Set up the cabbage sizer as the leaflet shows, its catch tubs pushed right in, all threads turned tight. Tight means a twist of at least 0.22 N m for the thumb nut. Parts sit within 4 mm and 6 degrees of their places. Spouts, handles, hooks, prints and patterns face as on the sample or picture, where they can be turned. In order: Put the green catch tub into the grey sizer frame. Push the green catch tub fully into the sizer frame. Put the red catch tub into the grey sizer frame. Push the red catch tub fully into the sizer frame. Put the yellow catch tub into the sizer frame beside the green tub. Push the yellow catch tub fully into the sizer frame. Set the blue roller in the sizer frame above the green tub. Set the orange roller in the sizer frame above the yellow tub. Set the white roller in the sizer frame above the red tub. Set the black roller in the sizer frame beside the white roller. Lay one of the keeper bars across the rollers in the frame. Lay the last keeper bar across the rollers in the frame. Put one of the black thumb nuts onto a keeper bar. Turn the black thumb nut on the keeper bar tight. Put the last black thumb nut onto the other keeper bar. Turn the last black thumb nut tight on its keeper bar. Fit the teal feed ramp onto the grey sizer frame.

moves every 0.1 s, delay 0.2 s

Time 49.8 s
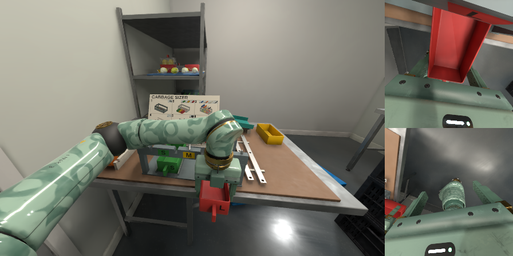C525 R607544260501600499557499418110e624514194 L518586317501600500599499484082e446543326 E525525

L503501521
L503500516
L502500510
hold
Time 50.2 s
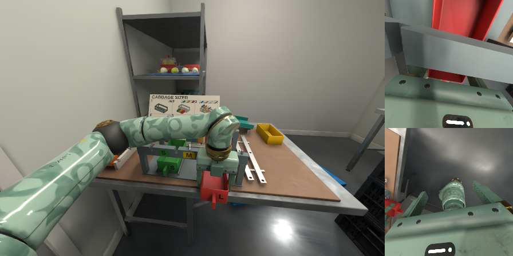C525 R607544260501600499557499418110e624514194 L519586326500600500599500484082e447542326 E525525

hold
hold
L500500500500500500518
hold
hold
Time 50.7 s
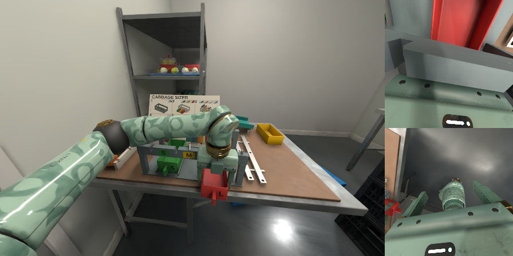C525 R607544260501600499557499418110e624514194 L519586327500600500599500484084e447542326 E525525

hold
L499499495505501499500
L498500488513501497500
L497501481520500496500
